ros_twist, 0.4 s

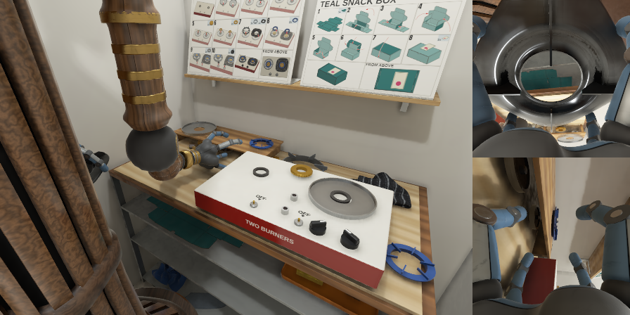R 598 -326 885, 72 -69 -12, -43 -57 70, 117, tips 0 -69 179, 69 0 179, 0 68 179, -68 0 179. L 219 166 947, 14 -10 -98, -17 98 -12, 195, tips 0 126 167, 127 0 167, 0 -127 167, -127 0 167. Base. Camera -374 -473 1362, 88 11 -47, 12 -99 -1

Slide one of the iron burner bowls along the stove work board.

right_twist: {linear: {x: 0.019, y: -0.020, z: -0.006}, angular: {x: 0.00, y: 0.00, z: 0.00}}
right_gripper: {position: 0.118}
right_thumb: {thumb_x: 0.000, thumb_y: 0.000, thumb_z: 0.000}
right_index: {index_x: 0.000, index_y: 0.000, index_z: 0.000}
right_middle: {middle_x: 0.000, middle_y: 0.000, middle_z: 0.000}
right_ring: {ring_x: 0.000, ring_y: 0.000, ring_z: 0.000}
left_twist: {linear: {x: 0.000, y: 0.000, z: 0.000}, angular: {x: 0.00, y: 0.00, z: 0.00}}
left_gripper: {position: 0.195}
left_thumb: {thumb_x: 0.000, thumb_y: 0.000, thumb_z: 0.000}
left_index: {index_x: 0.000, index_y: 0.000, index_z: 0.000}
left_middle: {middle_x: 0.000, middle_y: 0.000, middle_z: 0.000}
left_ring: {ring_x: 0.000, ring_y: 0.000, ring_z: 0.000}
cmd_vel: {linear: {x: 0.000, y: 0.000}, angular: {z: 0.000}}
